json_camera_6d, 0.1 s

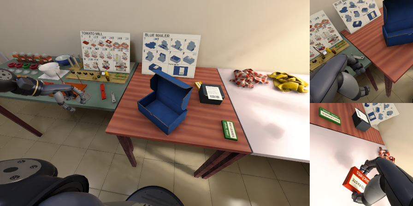R 712 106 467, 14 60 79, -59 -59 55, 50, tips 15 13 124, 24 78 125, 7 78 125, -10 41 59, -21 40 53. L -349 9 514, 28 75 60, -42 66 -62, 35, tips 15 -22 124, 23 -71 125, 6 -72 125, -10 -40 66, -21 -39 59. Base. Camera 523, 0 -69 -73
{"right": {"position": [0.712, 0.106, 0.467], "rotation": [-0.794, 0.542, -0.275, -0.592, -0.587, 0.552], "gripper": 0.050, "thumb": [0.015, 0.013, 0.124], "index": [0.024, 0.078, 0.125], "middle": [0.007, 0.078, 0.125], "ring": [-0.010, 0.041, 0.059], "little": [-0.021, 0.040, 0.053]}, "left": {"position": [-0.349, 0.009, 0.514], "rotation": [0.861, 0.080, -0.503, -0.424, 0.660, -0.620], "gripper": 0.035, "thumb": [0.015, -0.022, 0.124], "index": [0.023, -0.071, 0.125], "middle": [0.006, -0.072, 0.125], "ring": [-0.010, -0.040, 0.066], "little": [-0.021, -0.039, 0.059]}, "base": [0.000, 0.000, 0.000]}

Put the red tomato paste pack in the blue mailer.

{"right": {"position": [0.698, 0.106, 0.466], "rotation": [-0.809, 0.527, -0.261, -0.571, -0.598, 0.562], "gripper": 0.036, "thumb": [0.016, 0.019, 0.124], "index": [0.024, 0.076, 0.125], "middle": [0.006, 0.075, 0.124], "ring": [-0.010, 0.041, 0.059], "little": [-0.021, 0.040, 0.053]}, "left": {"position": [-0.349, 0.010, 0.513], "rotation": [0.861, 0.080, -0.503, -0.424, 0.660, -0.620], "gripper": 0.035, "thumb": [0.015, -0.021, 0.124], "index": [0.023, -0.071, 0.125], "middle": [0.006, -0.071, 0.125], "ring": [-0.010, -0.040, 0.066], "little": [-0.020, -0.038, 0.059]}, "base": [0.000, 0.000, 0.000]}
